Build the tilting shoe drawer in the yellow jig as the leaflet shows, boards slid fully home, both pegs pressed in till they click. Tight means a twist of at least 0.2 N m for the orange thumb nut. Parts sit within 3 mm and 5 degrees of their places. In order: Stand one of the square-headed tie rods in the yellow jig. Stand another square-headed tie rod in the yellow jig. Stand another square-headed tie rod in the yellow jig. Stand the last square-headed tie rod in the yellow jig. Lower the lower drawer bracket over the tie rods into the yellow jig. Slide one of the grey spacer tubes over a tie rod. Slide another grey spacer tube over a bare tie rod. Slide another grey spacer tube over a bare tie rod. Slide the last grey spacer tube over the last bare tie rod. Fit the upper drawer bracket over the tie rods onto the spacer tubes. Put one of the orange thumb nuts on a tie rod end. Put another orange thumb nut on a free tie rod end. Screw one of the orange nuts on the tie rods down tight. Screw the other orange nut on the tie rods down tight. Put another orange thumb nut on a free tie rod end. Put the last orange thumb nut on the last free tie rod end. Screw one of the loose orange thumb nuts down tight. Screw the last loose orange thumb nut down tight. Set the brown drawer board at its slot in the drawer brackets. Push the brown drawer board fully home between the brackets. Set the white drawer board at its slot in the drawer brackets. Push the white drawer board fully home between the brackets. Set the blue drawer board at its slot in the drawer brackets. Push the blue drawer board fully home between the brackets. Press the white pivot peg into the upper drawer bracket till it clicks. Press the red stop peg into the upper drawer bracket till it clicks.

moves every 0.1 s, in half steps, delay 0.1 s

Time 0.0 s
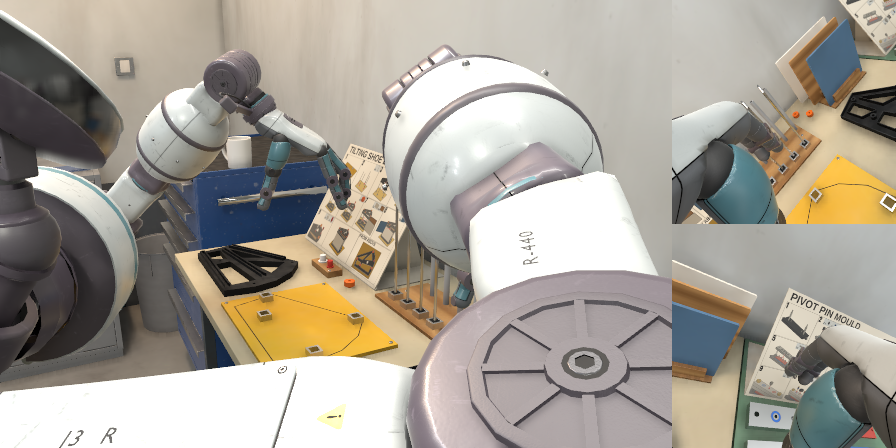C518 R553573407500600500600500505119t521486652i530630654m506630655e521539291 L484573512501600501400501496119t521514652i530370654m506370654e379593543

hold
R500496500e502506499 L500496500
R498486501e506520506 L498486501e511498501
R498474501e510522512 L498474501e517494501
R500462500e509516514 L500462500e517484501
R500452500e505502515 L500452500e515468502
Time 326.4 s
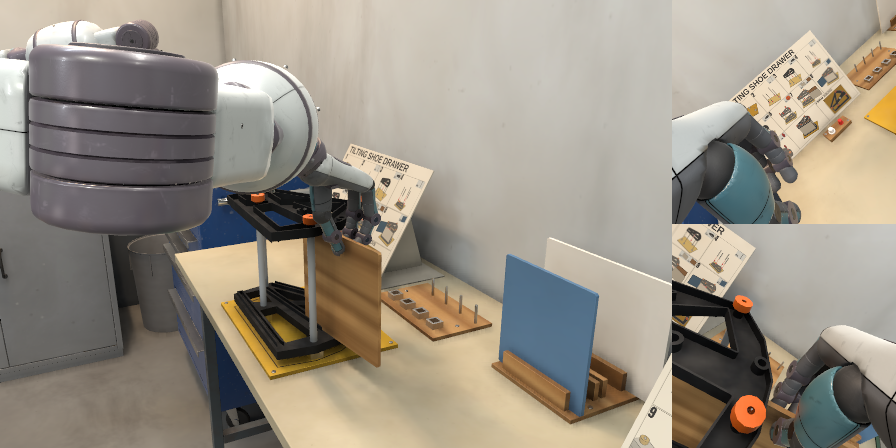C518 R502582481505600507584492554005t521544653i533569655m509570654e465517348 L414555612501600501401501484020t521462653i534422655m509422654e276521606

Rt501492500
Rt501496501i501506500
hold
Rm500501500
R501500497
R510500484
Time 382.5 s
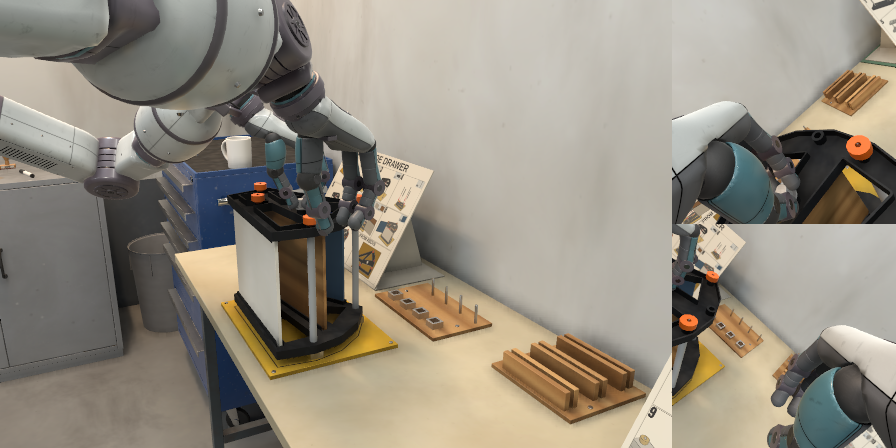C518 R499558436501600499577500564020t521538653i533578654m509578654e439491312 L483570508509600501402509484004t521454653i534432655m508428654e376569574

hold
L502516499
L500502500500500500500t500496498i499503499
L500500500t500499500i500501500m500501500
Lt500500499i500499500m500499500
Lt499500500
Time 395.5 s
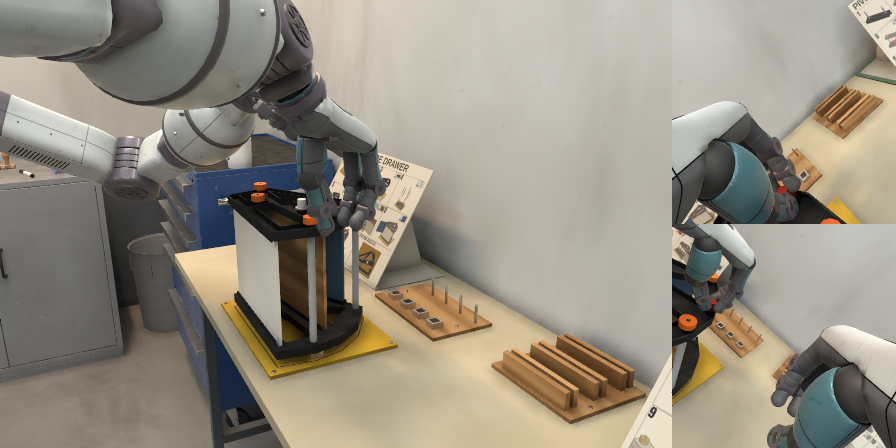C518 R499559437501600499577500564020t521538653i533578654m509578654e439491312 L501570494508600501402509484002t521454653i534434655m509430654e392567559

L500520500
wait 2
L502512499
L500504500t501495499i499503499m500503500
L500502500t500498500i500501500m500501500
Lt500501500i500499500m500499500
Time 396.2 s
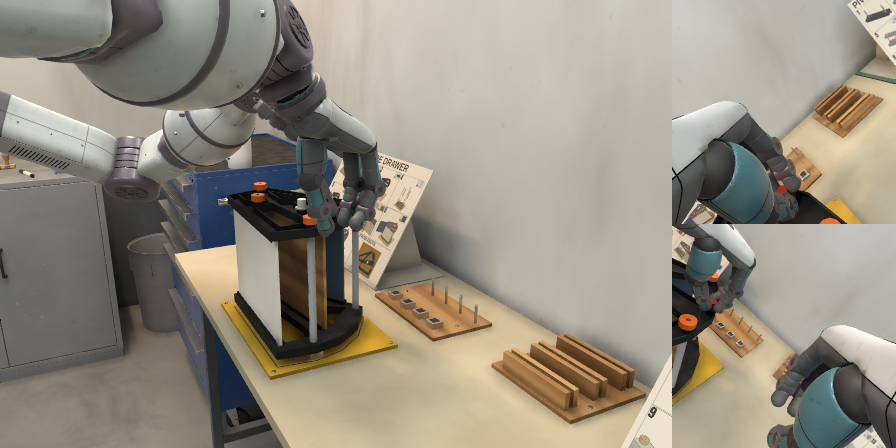C518 R499559437501600499577500564020t521538653i533578654m509578654e439491312 L501570494508600501402508484002t521454653i534434655m509430654e392567559

hold
Li500499500m500499500
Lt500501500i500499500m500499500
Lt500504500i500497500m500497500
Lt500508500i500490500m500492500
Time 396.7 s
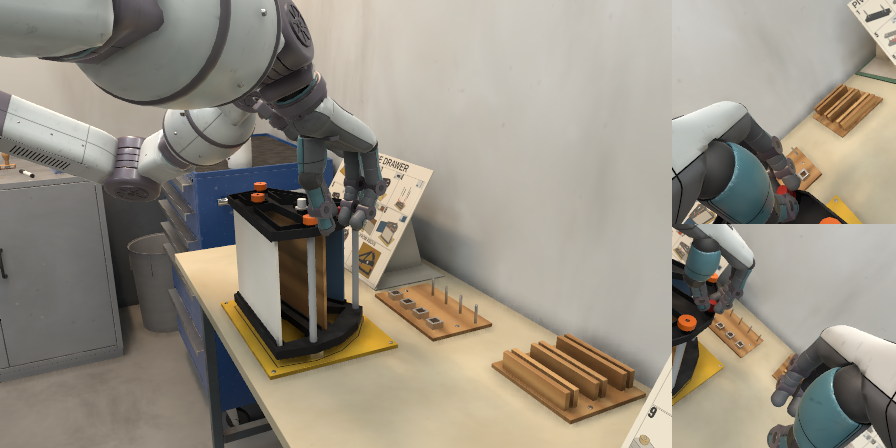C518 R499558437501600499577500564020t521538653i533578654m509578654e439491312 L501570494508600501402508484005t521455653i534432655m509428654e392567559

Lt500511500i500485499m500489500
Lt500512500i500490499m500493500
Lt500510501i500497500m500499501
Lt500507501m500503501
hold
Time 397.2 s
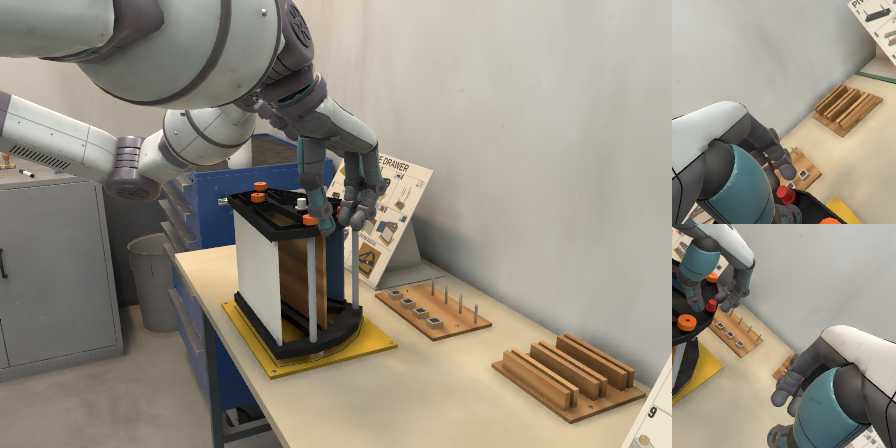C518 R499558437501600499577500564020t521538653i533578654m509578654e439491312 L501570494508600501402508484027t521466652i534419654m509419655e392566559

Li500501500
Lt500503501
Lt500502501
Lt500501501
hold
L500502500t500501501e500496506
L502488499t500501501
L500470500t500504500i500497500m500497499
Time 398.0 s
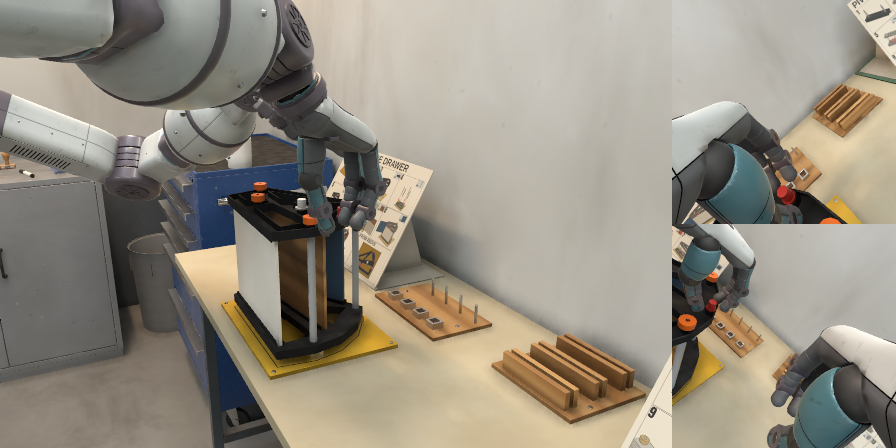C518 R499559437501600499577500564020t521538653i533578654m509578654e439491312 L501570494508600501402508484025t521466654i534420654m509421655e392566560

L488448502t500505500i500494500m500493500
L468438504t500506499i500492500m500491500
L435444508t500503499
L407458512t500501500
L388476518499500503500e456506545
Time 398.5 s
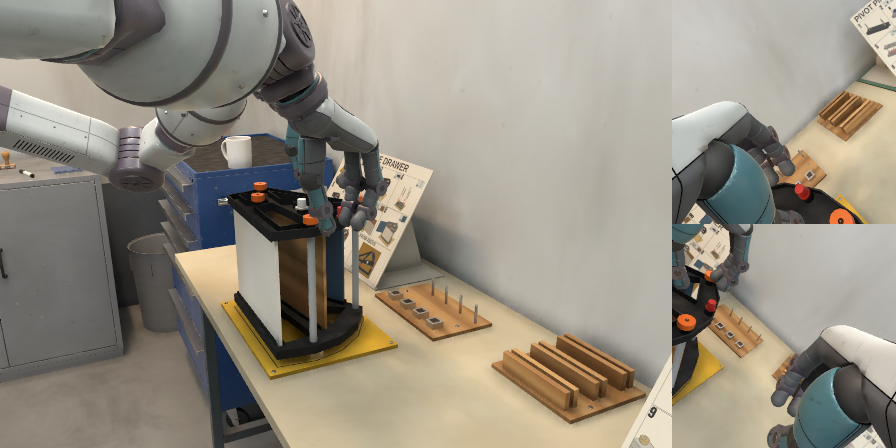C518 R500558437501600499577500564020t521538653i533578654m509578654e439491312 L495558495508600501402508484039t521473653i534413654m509412655e393562562

L385482519499500504500e454506546
L382488518500500506500e451486557
L384492518500500508500e446452576
L386490519500500508500e441418594
L391490520499500509500e439402594
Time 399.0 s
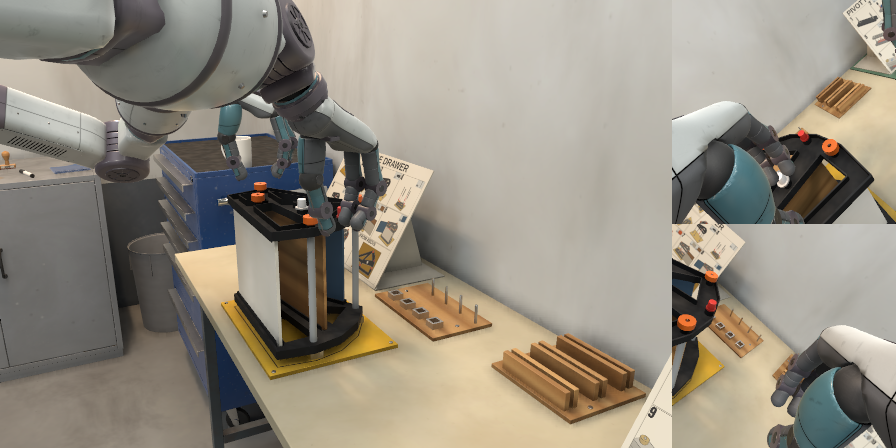C518 R500558437501600499577500564020t521538653i533578654m509578654e439491312 L464553499506600501402506484040t521473654i534412654m509412655e380560576

L402494516e444420576
L419494515498500507500e452452548
L440496508498500507500e467478527
L460498506e475478520
L480500502e488480514
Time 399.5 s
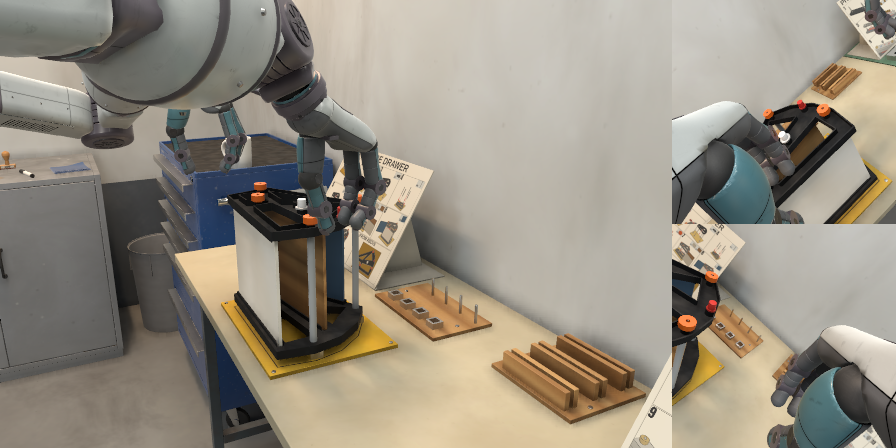C518 R499558437501600499577500564020t521538653i533578654m509578654e439491312 L443552502502600500401502484040t521473654i534412654m509412655e367544592

hold
hold
hold
hold
hold
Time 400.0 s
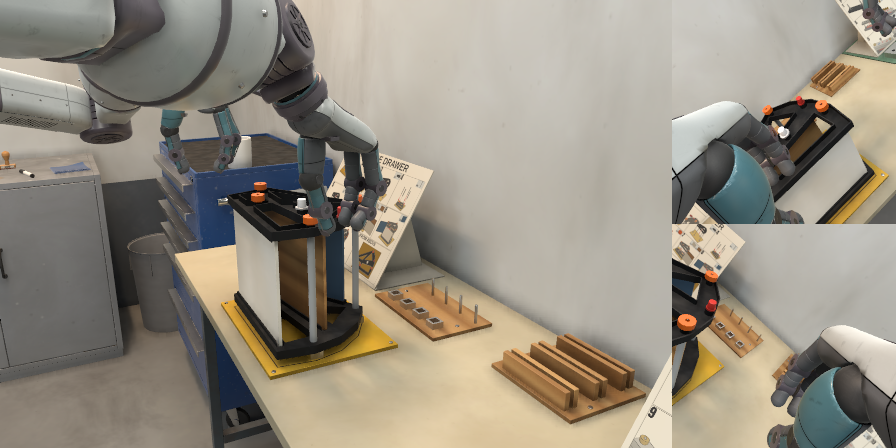C518 R500558437501600499577500564020t521538653i533578654m509578654e439491312 L441552503501600500401501484040t521472654i534412654m509412655e366542594

hold
hold
hold
hold
hold
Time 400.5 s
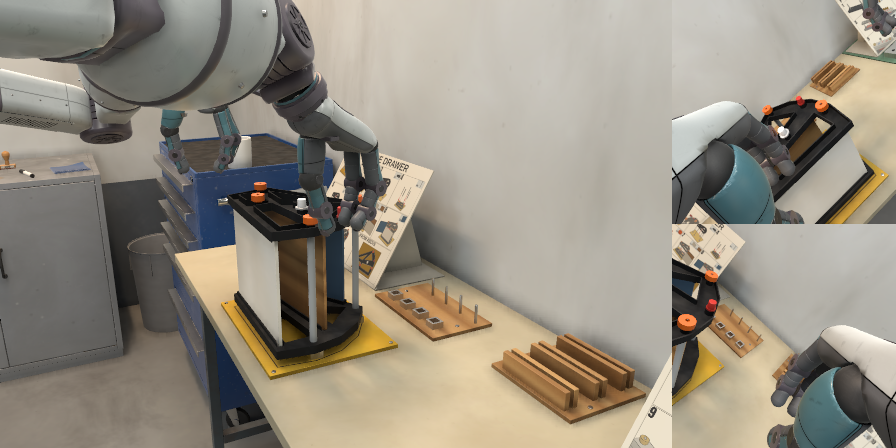C518 R500559437501600499577500564020t521538653i533578654m509578654e439491312 L441552502501600500401501484040t521472654i534412654m509412655e366542594

hold
hold
hold
hold
hold
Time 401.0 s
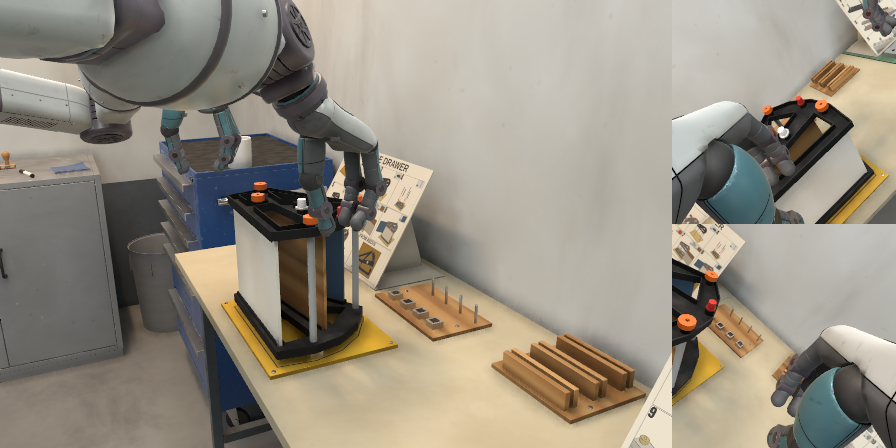C518 R500559437501600499577500564020t521538653i533578654m509578654e439491312 L441552502501600500401501484040t521472654i534412654m509412655e366542594

done
